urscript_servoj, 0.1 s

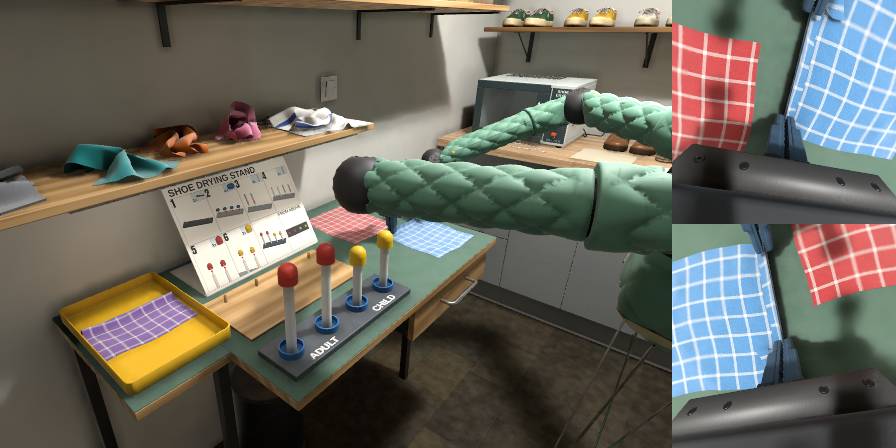R joints 93 47 -115 90 -65 51 -59, 842 -242 24, 0 43 -90, 100 0 0, 2. L joints 87 18 -104 82 -86 64 -27, 843 -96 27, 0 -21 -98, -100 0 0, 3. Torso joints 658. Base. Camera 112 1000 645, 61 -68 -42, -75 -67 0
servoj([1.6266, 0.8148, -2.0084, 1.5755, -1.1310, 0.8979, -1.0378]) # right
rq_move(250) # right
servoj([1.5152, 0.3071, -1.8097, 1.4352, -1.5011, 1.1148, -0.4627]) # left
rq_move(249) # left
set_torso([0.658])
set_base([0.000, 0.000, 0.0000])

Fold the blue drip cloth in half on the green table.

servoj([1.6259, 0.8130, -2.0062, 1.5698, -1.1283, 0.9011, -1.0409]) # right
rq_move(255) # right
servoj([1.5146, 0.3052, -1.8088, 1.4284, -1.4990, 1.1167, -0.4679]) # left
rq_move(244) # left
set_base([0.000, 0.000, 0.0001])
